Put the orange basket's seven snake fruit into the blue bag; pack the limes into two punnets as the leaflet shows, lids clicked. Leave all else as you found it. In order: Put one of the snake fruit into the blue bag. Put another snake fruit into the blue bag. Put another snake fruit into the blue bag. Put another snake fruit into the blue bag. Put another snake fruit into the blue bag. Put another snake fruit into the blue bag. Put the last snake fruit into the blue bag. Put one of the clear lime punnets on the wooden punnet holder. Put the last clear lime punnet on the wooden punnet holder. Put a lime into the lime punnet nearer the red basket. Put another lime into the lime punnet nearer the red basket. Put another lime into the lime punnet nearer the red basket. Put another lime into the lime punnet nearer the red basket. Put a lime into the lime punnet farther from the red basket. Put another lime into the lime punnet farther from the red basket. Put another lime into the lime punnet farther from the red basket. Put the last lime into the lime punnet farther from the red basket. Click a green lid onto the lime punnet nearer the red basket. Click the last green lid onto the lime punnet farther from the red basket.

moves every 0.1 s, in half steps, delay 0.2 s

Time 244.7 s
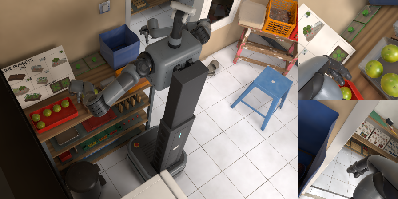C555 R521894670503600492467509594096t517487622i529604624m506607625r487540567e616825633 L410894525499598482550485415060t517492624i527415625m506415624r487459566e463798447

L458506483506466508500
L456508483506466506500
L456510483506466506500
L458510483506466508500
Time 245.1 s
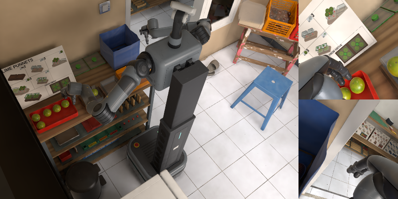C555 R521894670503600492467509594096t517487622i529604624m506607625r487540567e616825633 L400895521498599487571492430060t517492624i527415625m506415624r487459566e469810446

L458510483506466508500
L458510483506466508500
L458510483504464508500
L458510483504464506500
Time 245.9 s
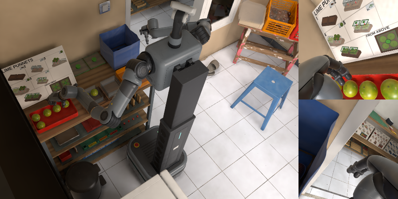C555 R521894670503600492467509594096t517487622i529604624m506607625r487540567e616825633 L381900514493600494597505477060t517492624i527415625m506415624r487459566e474832454

L458514483506466508500e499538538
L460514485506466508500e495536540
L460512485506466506500
L462512485504470506500
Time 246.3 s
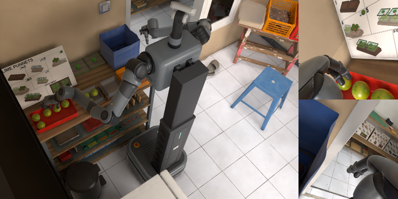C555 R521894670503600492467509594096t517487622i529604624m506607625r487540567e616825633 L372903510490599496599510504060t517492624i527415625m506415624r487459566e474840462

L472510489502476506500
L482506492502484504500
L492502496502492502500
L498500498
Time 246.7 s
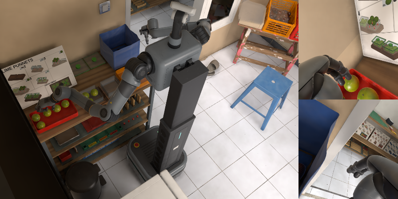C555 R521894670503600492467509594096t517487622i529604624m506607625r487540567e616825633 L365905508487599497597513523060t517492624i527415625m506415624r487459566e472844469

hold
hold
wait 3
L496516506
L492534510
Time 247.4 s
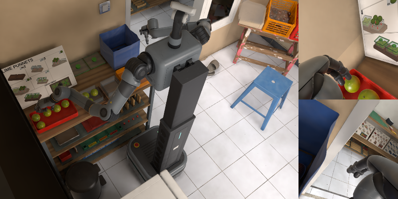C555 R521894670503600492467509594096t517487622i529604624m506607625r487540567e616825633 L365905508487599497596514524060t517492624i527415625m506415624r487459566e471845470

L492548510
L494556506
L498550502
L502536500
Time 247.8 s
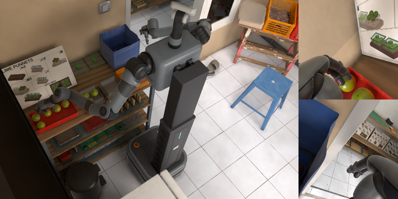C555 R521894670503600492467509594096t517487622i529604624m506607625r487540567e616825633 L363914509487599497596513524060t517492624i527415625m506415624r487459566e470848476

L502518500
hold
hold
Lt500497500i500503500m500502500
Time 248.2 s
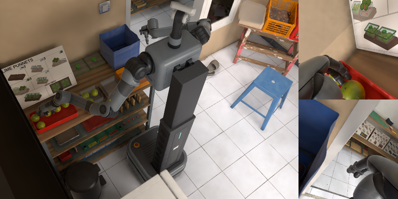C555 R521894670503600492467509594096t517487622i529604624m506607625r487540567e616825633 L363920510487599497596514524060t517492624i527415625m506416624r487459566e470849478

Lt500491500i499509500m500508500
Lt500488500i499512500m500512500
Lt500489500i499511500m500511500
Lt500498500i500501500m500500499
Lt501494499i500502499m500498499r500500498
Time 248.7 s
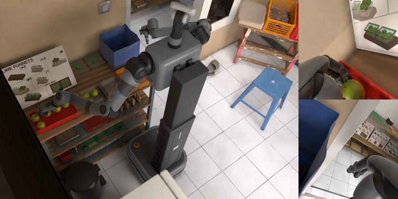C555 R521894670503600492467509594096t517487622i529604624m506607625r487540567e616825633 L363920509487599497596514524043t517484624i526423625m506425624r487459566e470849478

Lt501489498i500504499m500501499r500500497
Li500505499
Lt501489498i499509499m500506499r500500497
Lt501489498i499510499r500500497
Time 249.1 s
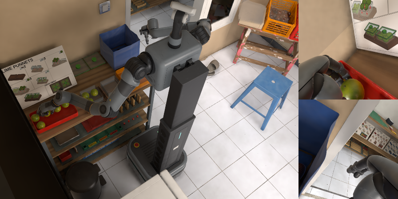C555 R521894670503600492467509594096t517487622i529604624m506607625r487540567e616825633 L363920509487599497596513524041t516481623i526422624m506425623r487459564e470849478

Li499510499
Lt502488498r500500497
Lm500504500
hold
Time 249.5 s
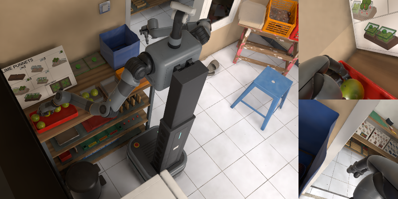C555 R521894670503600492467509594096t517487622i529604624m506607625r487540567e616825633 L363920509487599497596514524039t516481623i526424625m506427623r487459561e470849478

Lr500499498
hold
hold
Lr500499499
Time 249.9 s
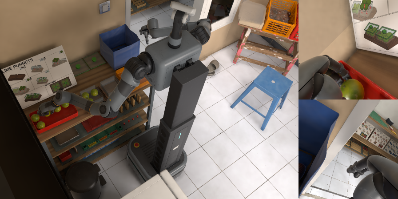C555 R521894670503600492467509594096t517487622i529604624m506607625r487540567e616825633 L363920509487599497596514524039t516481623i526424625m506428624r487458558e470849478

hold
L500490500
L500470500
L508446502500502498500e501482468
L524426507500506494500
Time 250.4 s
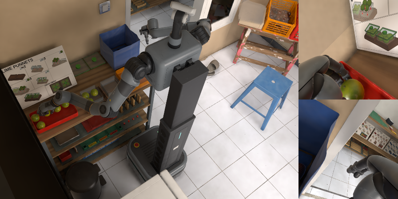C555 R521894670503600492467509594096t517487622i529604624m506607625r487540567e616825633 L363917509487599497596514524039t516481623i526424625m506428624r486458557e470848477

L546422517500512490500
L571434526500516486500
L587450534500516484500
L593462538500516484500e527482459
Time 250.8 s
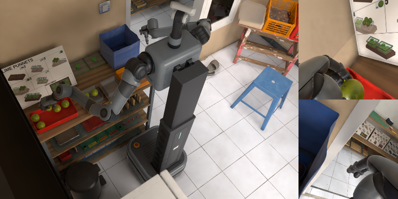C555 R521894670503600492467509594096t517487622i529604624m506607625r487540567e616825633 L373902513493600498598507516039t517481623i526424625m506428624r486458557e474843466

L597472540500516484500e525484465
L601478539500516484500e527490471
L601484539500516484500e525494477
L601488539500516484500e524494481
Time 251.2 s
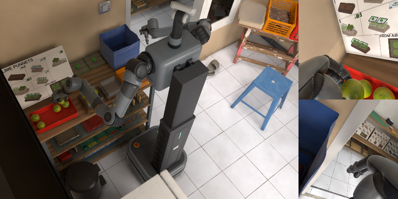C555 R521894670503600492467509594096t517487622i529604624m506607625r487540567e616825633 L394895522503600498600497504039t517481623i526424625m506428624r486458557e480841458

L601492539500516484500e522496485
L601496541502516484500e520498490
L601502541502516482500
L601508541500516484500
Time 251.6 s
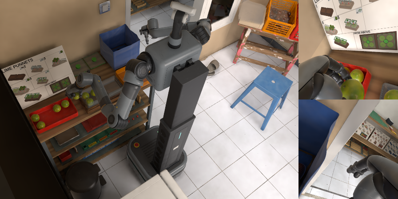C555 R521894670503600492467509594096t517487622i529604624m506607625r487540567e616825633 L417893530514599497599486492039t517481623i526424625m506428624r486458557e485840455

L593520538500516484500
L581540534500516484500
L559554525502512488500
L528558513
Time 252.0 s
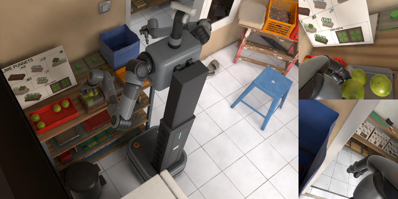C555 R521894670503600492467509594096t517487622i529604624m506607625r487540567e616825633 L437898539525597494595475481039t517481623i526424625m506428624r486458557e489842455

L508552502e502506506
L506540498
L506528500t501493499i500505499m500502499
Lt500499500i500501500m500501500
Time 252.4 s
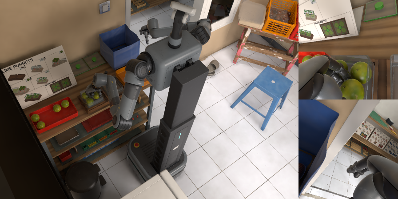C555 R521894670503600492467509594096t517487622i529604624m506607625r487540567e616825633 L441909540527596494594473478039t517481623i526424625m506428624r486458557e490843456

L502502500t500501500i500499500m500499500
Lt500501500i500498500m500498500
Lt500502500i500498500m500497500
Lt500503500i500498500m500497500
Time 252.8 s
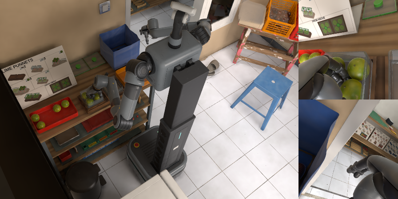C555 R521894670503600492467509594096t517487622i529604624m506607625r487540567e616825633 L442911540527596494594473479042t517483623i526422625m506427624r486458557e491844457

Li500498500m500496500
Lt500504500i500498500
Li500498500m500497500
Lt499505500i500499500m500497500
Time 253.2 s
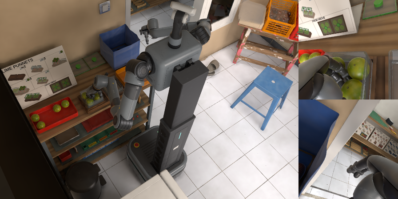C555 R521894670503600492467509594096t517487622i529604624m506607625r487540567e616825633 L442911540527596494594473479044t517483623i527420625m506425624r486458557e491844457

Lm500496500
Lt499506500
hold
Lt499507499m500496500
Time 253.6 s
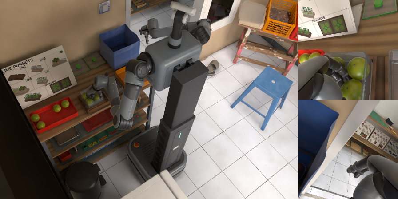C555 R521894670503600492467509594096t517487622i529604624m506607625r487540567e616825633 L442911540527596494594473479045t517484623i527419625m506424624r486458557e491844457

hold
Lm500495500
Lt499507500
Lt499508500
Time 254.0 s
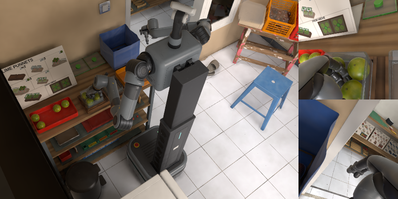C555 R521894670503600492467509594096t517487622i529604624m506607625r487540567e616825633 L442911540527596494594473479046t517484623i527419625m506425624r486458557e491844457

Lm500495501
hold
Lm500495501
hold
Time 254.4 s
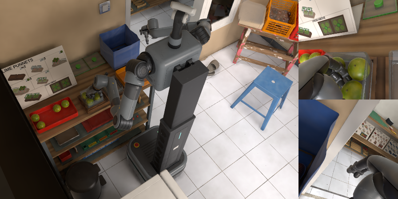C555 R521894670503600492467509594096t517487622i529604624m506607625r487540567e616825633 L442911540527596494594473479048t517486623i527419625m506423624r486458557e491844457

Lt498507501
L500492500
L500476500
L500456498t498506500
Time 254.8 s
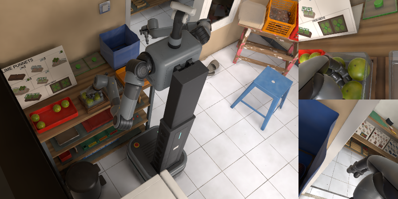C555 R521894670503600492467509594096t517487622i529604624m506607625r487540567e616825633 L442910540527596494594473479049t517487624i527419625m506422625r486458557e491844457

L498440496500498502500i500501500m500501500
L480442489498494506500t499510499i500495500m500496500r500501504
L445454477498488512500t501503500i500496500r500501505
L421472470500482516500t501499500r500501505
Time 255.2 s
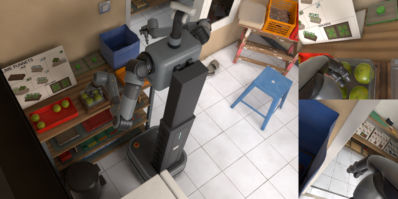C555 R521894670503600492467509594096t517487622i529604624m506607625r487540567e616825633 L440899539525597494595475481057t515493624i527419625m506419625r487458558e490842455

L409488468500480516500t501496500r500501505e486494502
L407498466498482516500t501497500r500501505e482498506
L407504466498482518500e484502508
L409508464500480518500e484508512
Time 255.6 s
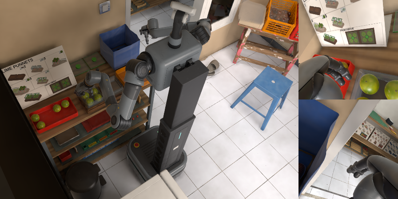C555 R521894670503600492467509594096t517487622i529604624m506607625r487540567e616825633 L420895532514599497599486494060t516492623i527415625m506415625r487460565e487841456

L411510466500480518500e484508516
L409514466498480518500e483510520
L409518468500482518500e481512524
L413522468500482518500e481514526
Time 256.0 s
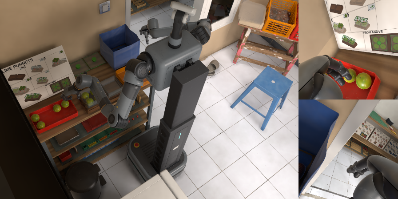C555 R521894670503600492467509594096t517487622i529604624m506607625r487540567e616825633 L400897524501600498600499509060t517492624i527415625m506415625r487460566e483843459

L419526470498482518500e479514529
L435526476498484516500
L458526485500490512500
L478520493500494508500
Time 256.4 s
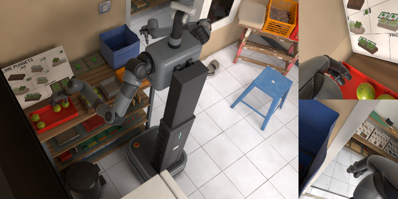C555 R521894670503600492467509594096t517487622i529604624m506607625r487540567e616825633 L382902518490599497597511522060t517492624i527415625m506415625r487460566e478845465

hold
hold
hold
hold
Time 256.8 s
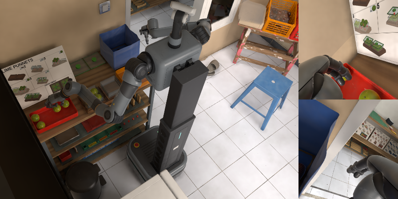C555 R521894670503600492467509594096t517487622i529604624m506607625r487540567e616825633 L379905517486599496596514525060t517492624i527415625m506415625r487460566e478847467

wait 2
L500500500
L500504502
L496518506
L492536510
L492550510
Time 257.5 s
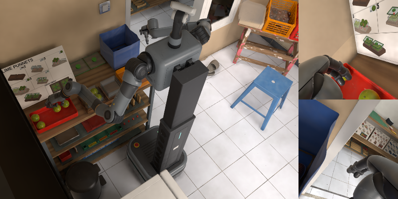C555 R521894670503600492467509594096t517487622i529604624m506607625r487540567e616825633 L379906517486599496596514525060t517492624i527415625m506415625r487460566e477847468

L496556506
L498546504
L502532502
L502518500
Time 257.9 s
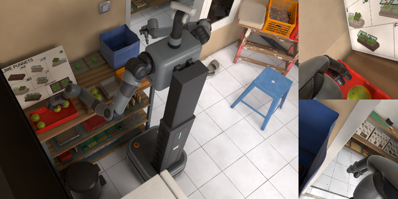C555 R521894670503600492467509594096t517487622i529604624m506607625r487540567e616825633 L377917519487599496596514525060t517492624i527415625m506415625r487460566e477850474

hold
hold
Lt500496500i500503500m500503500
Lt500491500i499509500m500509500
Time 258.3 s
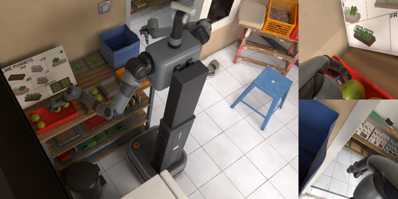C555 R521894670503600492467509594096t517487622i529604624m506607625r487540567e616825633 L377920519486599496596514524060t517492624i527415625m506415625r487460566e477851475

Lt500488500i499512500m500512500
Lt500493500i499507500m500507500
Li500501500m500500499
Lt501493499i500502499m500500499r500500497
Lt501488498i500505499m500503499
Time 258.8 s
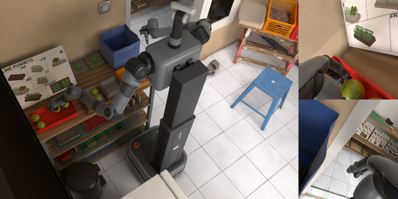C555 R521894670503600492467509594096t517487622i529604624m506607625r487540567e616825633 L377920519486599496596514524043t516484624i526424625m506426625r487460566e477851475

Lr500500497
Lt501488498i499510499m500506499r500500497
Lr500500497
Lt502488498i499510499r500500497
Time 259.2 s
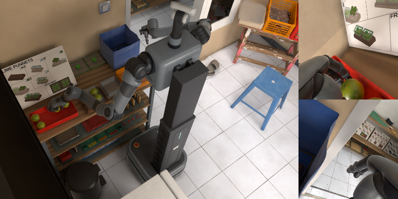C555 R521894670503600492467509594096t517487622i529604624m506607625r487540567e616825633 L377920519486599496596514525040t516481623i526423625m506426624r487460563e477851475

Lr500500497
hold
Lr500499498
hold
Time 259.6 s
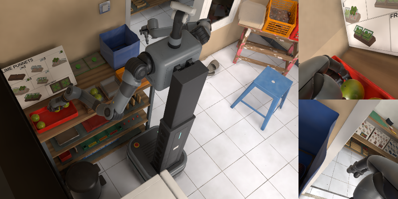C555 R521894670503600492467509594096t517487622i529604624m506607625r487540567e616825633 L377920519486599496596514525039t516481623i526424625m506428624r487459559e477851475

hold
Lr500499499
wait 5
L502478498e496490486
L504454500
L516432508502510500500
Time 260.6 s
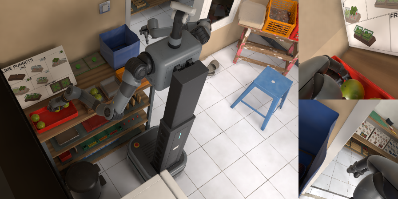C555 R521894670503600492467509594096t517487622i529604624m506607625r487540567e616825633 L377918519486599496596514525039t516481623i526424625m506428624r487458557e477850473

L534420517502520502500
L561428526500526504500
L579442536500528506500e535476447
L589456544502530504500e537476453
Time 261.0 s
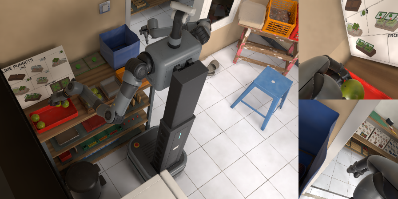C555 R521894670503600492467509594096t517487622i529604624m506607625r487540567e616825633 L385903523484599499598516512039t516481623i526424625m506428624r487458557e481846464

L593464548502530504500e537478459
L595472548502530504500
L597478548502532504500
L597482548502532504500e531484475
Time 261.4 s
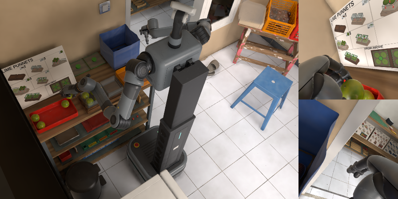C555 R521894670503600492467509594096t517487622i529604624m506607625r487540567e616825633 L405894533481598504598520490039t516481623i526424625m506428624r487458557e489841455

L595484548502530504500e525484479
L595490550502530504500e524488483
L597494550502530504500e524492487
L597500548502530504500e522494491
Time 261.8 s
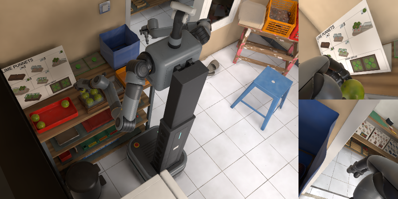C555 R521894670503600492467509594096t517487622i529604624m506607625r487540567e616825633 L426891544479597509592523468039t516481623i526424625m506428624r487458557e496838450

L597504550502532504500e518498496
L595512550502532504500e516502500
L591524546502530504500e512506504
L577548538502528504500e510510508
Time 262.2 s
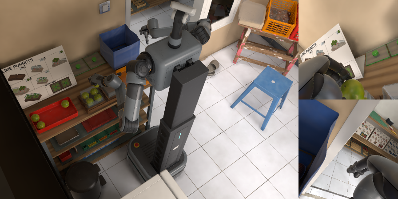C555 R521894670503600492467509594096t517487622i529604624m506607625r487540567e616825633 L447892555478596515581527448039t516481623i526424625m506428624r487458557e500838449

L557566531502526504500
L530568517500516502500
L508562504500506498500
L498548500
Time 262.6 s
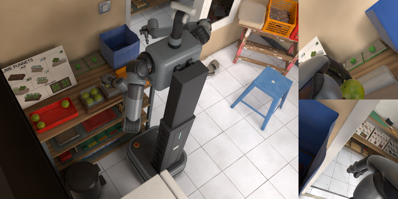C555 R521894670503600492467509594096t517487622i529604624m506607625r487540567e616825633 L460904561478596519570529435039t517481623i526424625m506428624r487458557e503841452

L496534498t502490499i499506499m500503499r500499499
L498520498t501497500i500502500m500501500r500500499
Lt500501500i500499500m500499500r500501500
Lt500501500m500498500r500501501
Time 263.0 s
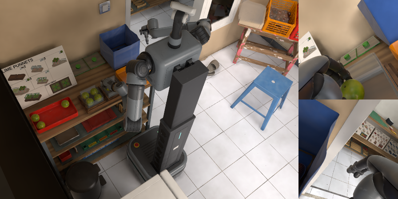C555 R521894670503600492467509594096t517487622i529604624m506607625r487540567e616825633 L460912561479596520570529434040t517482624i526424625m506428624r486457557e505843454

Lt500501500i500498500m500498500
Lt500502500i500498500m500497500
Lt500502500i500497500
Lm500498500
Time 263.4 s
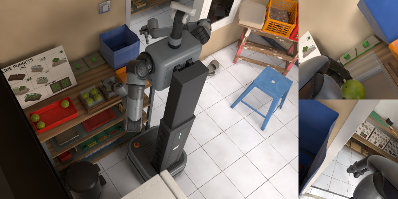C555 R521894670503600492467509594096t517487622i529604624m506607625r487540567e616825633 L460912561479596520570529434044t517484624i526422625m506425624r487458557e504843454

Li500499500m500498500r500500501
Lm500498500r500500502
Li500501500r500501503
Lr500501503
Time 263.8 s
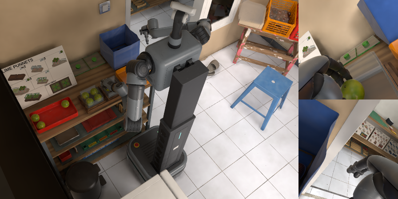C555 R521894670503600492467509594096t517487622i529604624m506607625r487540567e616825633 L460912561479596520570529434048t517486624i527420625m506422624r487458558e505843454

hold
hold
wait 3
L500480498
L500460498e488484486
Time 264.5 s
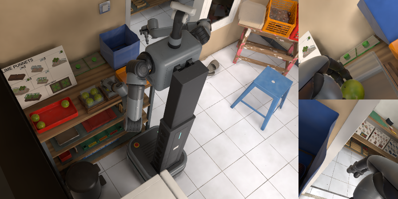C555 R521894670503600492467509594096t517487622i529604624m506607625r487540567e616825633 L460912561479596520570529434048t517486624i527420625m506422624r487459561e504843454

L498444498500498500500r500500502e484482484
L492438496500494498500t500503500i500498500m500497501r500500504e486484486
L466444483498484496500t500506500i501495500m500493501e486486488
L437456470498474492500m500494500r500500503e484488492
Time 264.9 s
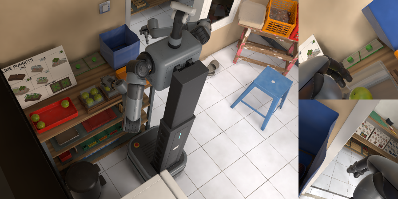C555 R521894670503600492467509594096t517487622i529604624m506607625r487540567e616825633 L459901561479596519571528436049t517486624i527420625m506421624r487459563e502840451

L421472462498468490500e484494498
L413484458496466490500
L407492456496466490500r500500501
L407496456496466490500e474508511
